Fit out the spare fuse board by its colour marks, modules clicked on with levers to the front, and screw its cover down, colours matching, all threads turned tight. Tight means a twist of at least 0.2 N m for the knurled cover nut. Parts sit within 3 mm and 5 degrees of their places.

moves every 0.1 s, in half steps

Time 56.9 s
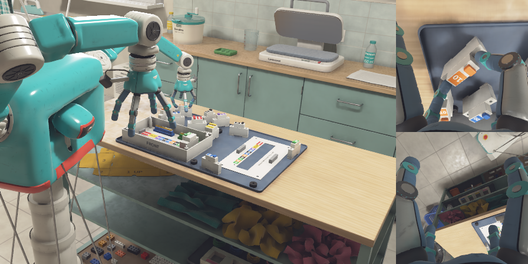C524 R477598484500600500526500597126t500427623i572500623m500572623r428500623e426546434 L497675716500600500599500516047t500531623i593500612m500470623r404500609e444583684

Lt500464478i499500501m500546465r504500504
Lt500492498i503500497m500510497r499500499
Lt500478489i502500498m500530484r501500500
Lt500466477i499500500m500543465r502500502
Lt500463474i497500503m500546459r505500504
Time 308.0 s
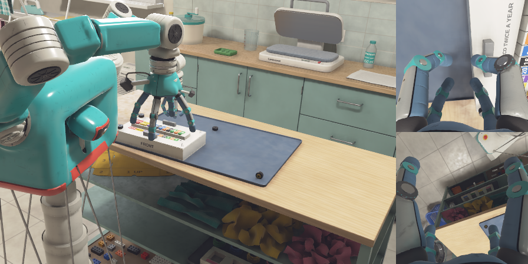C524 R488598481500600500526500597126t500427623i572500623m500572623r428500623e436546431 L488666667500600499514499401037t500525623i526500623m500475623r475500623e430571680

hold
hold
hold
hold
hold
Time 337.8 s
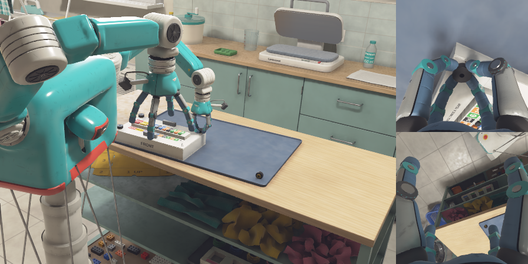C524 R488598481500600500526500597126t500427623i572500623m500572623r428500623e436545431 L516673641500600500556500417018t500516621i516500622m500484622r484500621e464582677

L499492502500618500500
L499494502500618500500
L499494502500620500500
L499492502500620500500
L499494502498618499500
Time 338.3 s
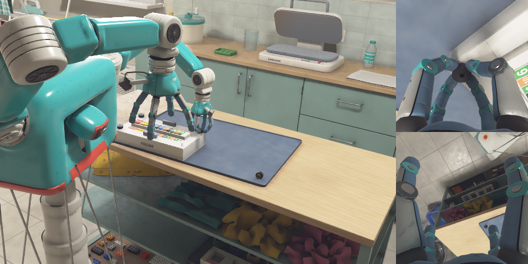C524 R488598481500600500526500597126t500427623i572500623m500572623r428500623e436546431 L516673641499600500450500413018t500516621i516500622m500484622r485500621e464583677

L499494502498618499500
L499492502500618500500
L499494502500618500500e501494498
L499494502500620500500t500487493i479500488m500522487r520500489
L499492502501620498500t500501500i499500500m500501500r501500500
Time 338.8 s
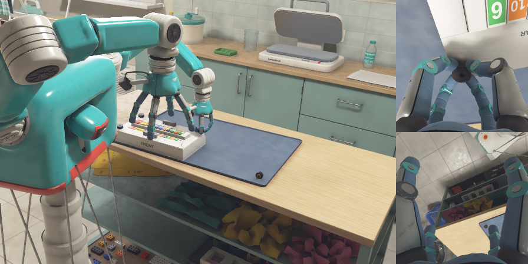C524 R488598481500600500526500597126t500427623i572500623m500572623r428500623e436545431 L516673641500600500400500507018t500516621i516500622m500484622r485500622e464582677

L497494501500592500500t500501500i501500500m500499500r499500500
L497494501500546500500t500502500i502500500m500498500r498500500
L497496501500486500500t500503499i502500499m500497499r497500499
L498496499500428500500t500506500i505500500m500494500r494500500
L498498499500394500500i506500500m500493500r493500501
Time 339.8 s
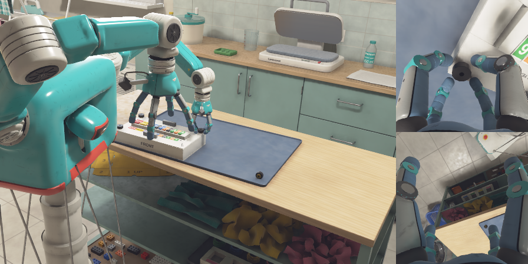C524 R488598481500600500526500597126t500427623i572500623m500572623r428500623e436546431 L516672641499600500435500424037t500525623i525500623m500475623r475500623e464582677

L500496500501380498500
L497498501500382500500
L498498499498382499500
L500498500501382498500
L500496500500382500500
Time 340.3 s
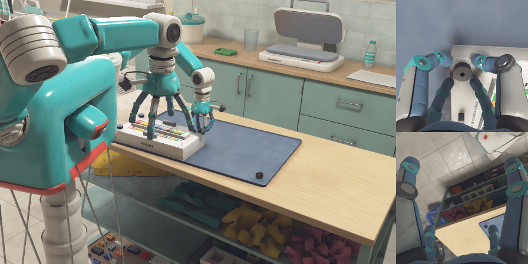C524 R488598481500600500526500597126t500427623i572500623m500572623r428500623e436546431 L516672641500600500541500409038t500525623i526500623m500474623r475500623e464582677

L498496499500382500500
L497498501500382500500
L497498501500382500500
L499498502500380500500e501496498
L500498500501382498500
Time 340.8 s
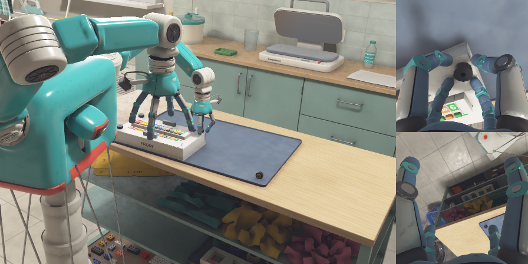C524 R488598481500600500526500597126t500427623i572500623m500572623r428500623e436546431 L515672641499600500600501497038t500526623i526500623m500474623r475500623e464582677

L501496498501382498500
L497498501500380500500
L497498501500382500500
L499498502500382500500
L500496500500382500500
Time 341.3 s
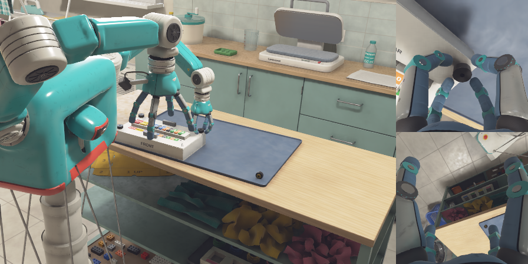C524 R488598481500600500526500597126t500427623i572500623m500572623r428500623e436546431 L516672641500600500546500589038t500526623i526500623m500474623r475500623e464582677

L498496499500380500500
L498498499500380500500t500492500i493500500m500508500r505500500e505492496
L500498500500382500500t500490500i490500500m500510500
L500496500500408500500t500495500m500505500
L497498501500454500500t500496500i496500500m500505500r505500500
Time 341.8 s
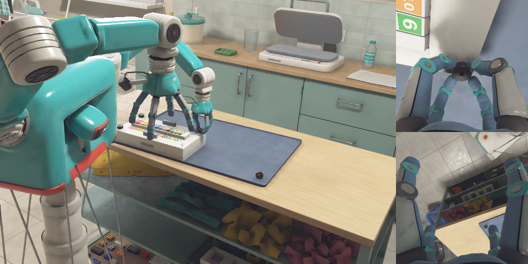C524 R488598481500600500526500597126t500427623i572500623m500572623r428500623e436546431 L516672641500600500446500584023t500518623i518500623m500481623r479500623e464581677

Lt500500499i501500500m500503500r505500500
Li499500500m500501500r503500500
Lt500492496i487500494m500513493r511500494
Lt500485493i478500489m500521488r519500489
Lt500482491i474500484m500526484r523500485
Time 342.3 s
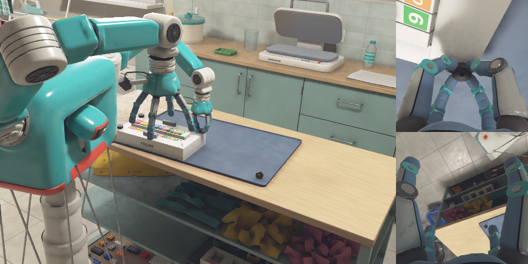C524 R488598481500600500526500597126t500427623i572500623m500572623r428500623e436546431 L516672641500600500442500581019t500516622i516500622m500484623r484500622e464581677

Lt500483490i474500483m500526483r523500485
L499496502500508500500t500482489i473500482m500527482r524500484
L499496502500550500500i472500481m500528481r525500483
L499496502500594500500t500481489
L499496502500614500500
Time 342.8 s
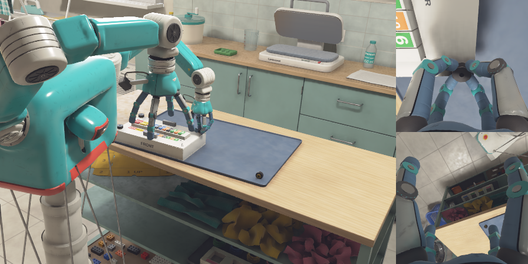C524 R488598481500600500526500597126t500427623i572500623m500572623r428500623e436546431 L516672641500600500486500599018t500515622i516500622m500484622r484500621e464582677

L499496502500618500500
L497496501500618500500t500479486i469500477m500532477r528500480
L497496501498618499500t500476484i466500473m500535473r531500476
L497496501498620499500t500477485i467500475m500533475r530500478
L497496501500620500500t500476483i466500473m500534473r531500476
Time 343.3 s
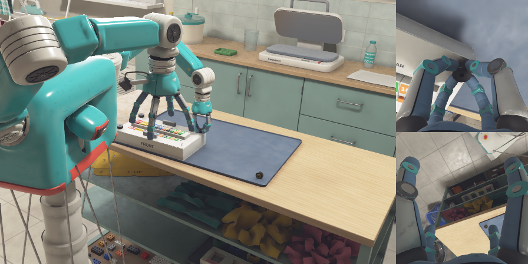C524 R488598481500600500526500597126t500427623i572500623m500572623r428500623e436546431 L516672641500600500583500556018t500515622i515500622m500484622r484500621e464582677

L497496501501618498500t500474481i464500469m500537469r534500472
L497496501500618500500
L497496501500618500500
L497496501500620500500r534500473e501494498
L497496501500620500500
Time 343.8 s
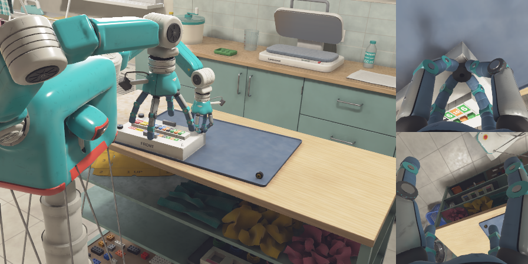C524 R488598481500600500526500597126t500427623i572500623m500572623r428500623e436546431 L516672641500600500586500450017t500515622i515500622m500484622r484500621e464582677

L497496501500618500500
L497496501500618500500
L497496501500620500500
L497496501500620500500
L499496502500620500500
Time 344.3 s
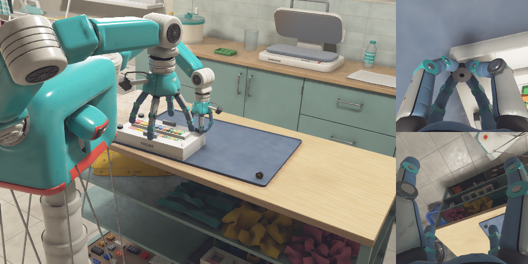C524 R488598481500600500526500597126t500427623i572500623m500572623r428500623e436546431 L516673641500600500493500400017t500515622i515500622m500484622r484500621e464582677

L499496502500620500500
L497498501500494500500
L497498501500444500500
hold
hold
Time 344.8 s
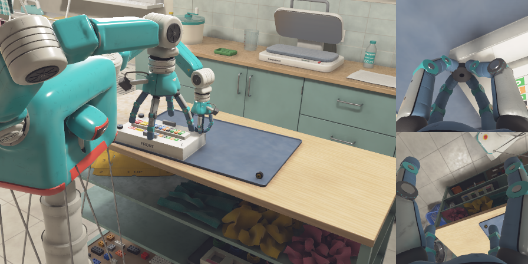C524 R488598481500600500526500597126t500427623i572500623m500572623r428500623e436546431 L516673641500600500483500401017t500515622i515500622m500484622r484500621e464583677

hold
L499496502500494500500t500476483i466499473m499534473r531499477
L499496502500492500500t500488494i482500491m500518491r516500492
L497498501500492500500t500501500i500500501m500500501r500500501
Lt500502500i501500500m500499500r499500500
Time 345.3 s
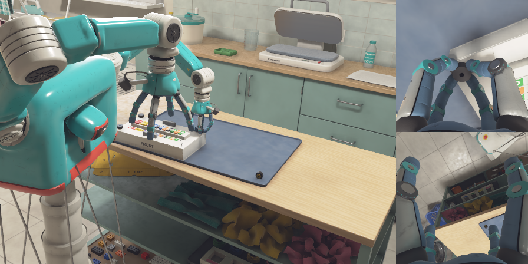C524 R488598481500600500526500597126t500427623i572500623m500572623r428500623e436546431 L516672641500600500486500401019t500516622i516500623m500483623r484500622e464583677

Lt500503499i502500499m500498499r498500499
L500496500t500503500i503500499m500497499r497500499
L500478500t500506500i507500499m500493499r493500500
L498462499t500506501i508500500m500493500r493500501
L498458499i506500501
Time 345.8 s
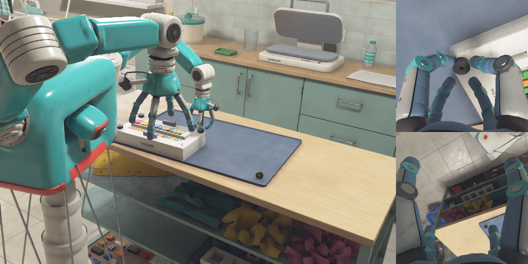C524 R488598481500600500526500597126t500427623i572500623m500572623r428500623e436546431 L515667641500600500488500401034t500524622i524500622m500476622r477500622e462581678

L500464500i503500501m500497501r497500501
L500478500t500501501
hold
Lt500501500
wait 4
L498500499
hold
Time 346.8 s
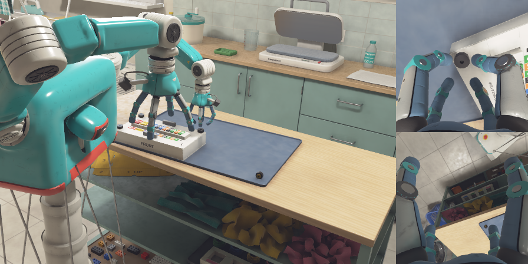C524 R488598481500600500526500597126t500427623i572500623m500572623r428500623e436546431 L516664641500600500488500401038t500526623i526500623m500474623r475500623e461580678

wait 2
Lt500497501i499500501m500501501r500500501
Lt500487501i497500503m500503503r503500502
Lt500470498i499500506m500501506r503500506
Lt500457489i493500506m500507506r503500507
Lt500464487i493500504m500507504r506500505
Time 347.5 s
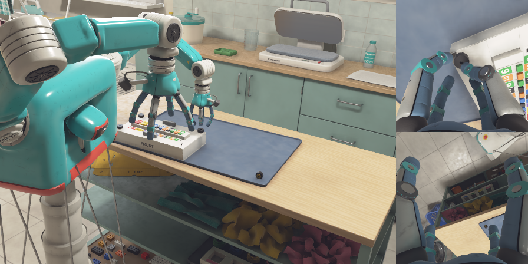C524 R488598481500600500526500597126t500427623i572500623m500572623r428500623e436546431 L516664641500600500488500401012t500500623i526500629m500475629r475500629e461580678

hold
Li495500500m500505500r504500500
Lt500498499i496500499m500504499r503500499
Lt500502501i490500492m500511493r505500493
Lt500507504i496500480m500509479r505500479
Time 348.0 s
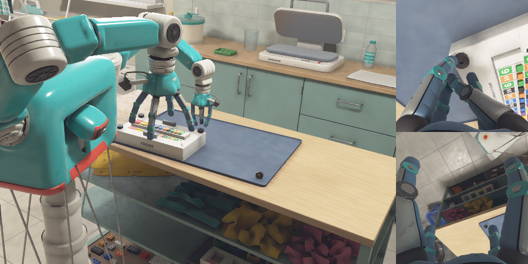C524 R488598481500600500526500597126t500427623i572500623m500572623r428500623e436546431 L516664641500600500488500401000t500483616i515500629m500479630r483500629e461580678

Lt500514507i499500467m500506466r502500466
Lt500515507i509500469m500501464r494500467
Lt500513506i510500479m500503472r493500482
Lm500499486r495500494
Lt500504501m500497496r496500498
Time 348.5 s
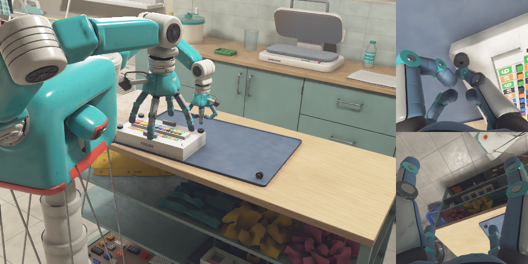C524 R488598481500600500526500597126t500427623i572500623m500572623r428500623e436546431 L516664641500600500488500401002t500497622i518500592m500482593r483500594e461580678

Lm500499498r498500497
L509496487
L528496463503504499500t500501501
L548498437505510498500
L564498416507514499500e590522452
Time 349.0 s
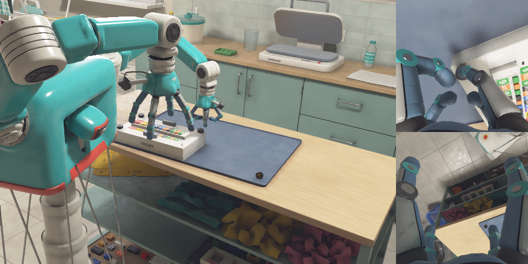C524 R487598481500600500526500597126t500427623i572500623m500572623r428500623e436546431 L522664633500600502484502401006t500500623i519500591m500481591r481500591e469583675

L572498404508514497500
L573498403508514497500
L573500403508516497500
L575502404506516497500
L573502403506514497500
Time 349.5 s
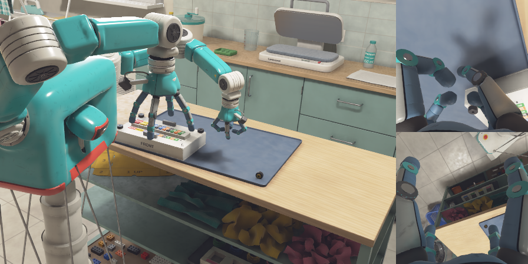C524 R488598481500600500526500597126t500427623i572500623m500572623r428500623e436546431 L542665607503600509470509405006t500500623i519500591m500481591r481500591e494590654

L572502404506514497500e562516397
L572502404507516495500
L573502403507514495500
L563500413506512497500
L547502436504510497500
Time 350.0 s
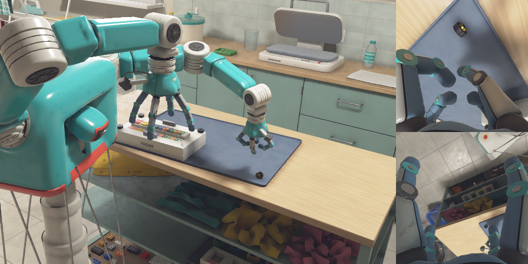C524 R488598481500600500526500597126t500427623i572500623m500572623r428500623e436546431 L562667581506599515458516410006t500500623i519500591m500481591r481500591e509596623

L529500461502506496500
hold
L501496498
hold
hold
hold
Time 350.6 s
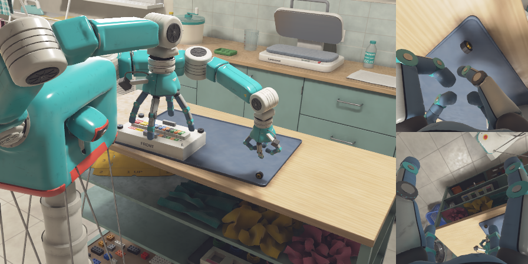C524 R488598481500600500526500597126t500427623i572500623m500572623r428500623e436546431 L566667576508599515456517412006t500500623i519500591m500481591r481500591e510598616

hold
hold
L497520501500502500500
L497542501
L497552501
L497550501
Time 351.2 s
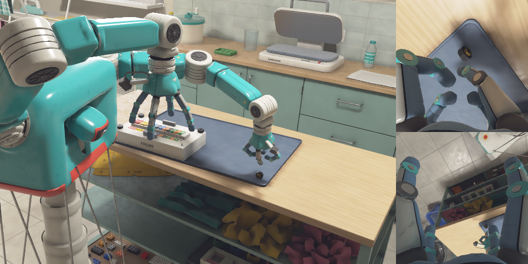C524 R488598481500600500526500597126t500427623i572500623m500572623r428500623e436546431 L566675576508599515455517412006t500500623i519500591m500481591r481500591e510602615

L497536501
L498520499
L498510499
L497508501
L496504498
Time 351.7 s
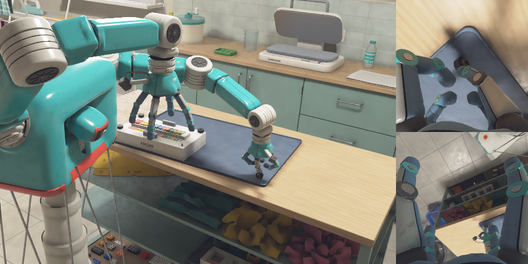C524 R488598481500600500526500597126t500427623i572500623m500572623r428500623e436546431 L566682576508599515455517412005t500500623i519500591m500481591r481500591e510606614

L496502495
L495502493
L491500491t500503502
L490500488t500504502
L492502489t500505503
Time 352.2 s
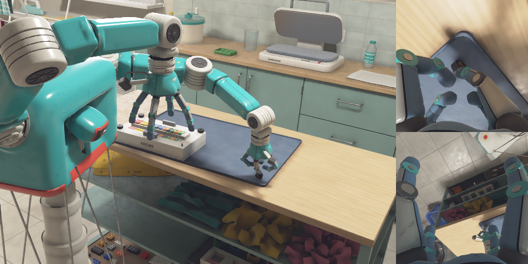C524 R488598481500600500526500597126t500427623i572500623m500572623r428500623e436546431 L565682574508599515456517412004t500498622i519500591m500481591r481500591e510606613

L492504489
L492502489t500504502
L490494484
L488482480t500499500
L489468483t500498499
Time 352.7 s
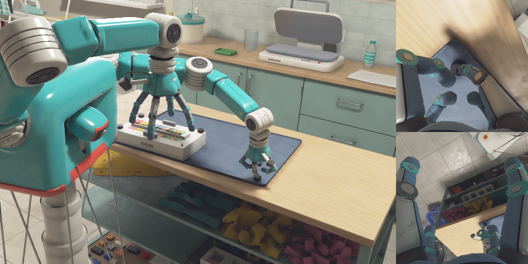C524 R488598481500600500526500597126t500427623i572500623m500572623r428500623e436546431 L562682570508599515456517412008t500502624i519500591m500481591r481500591e510605611

L493456492
L496448498499500502500
L497450501
L498468499
hold
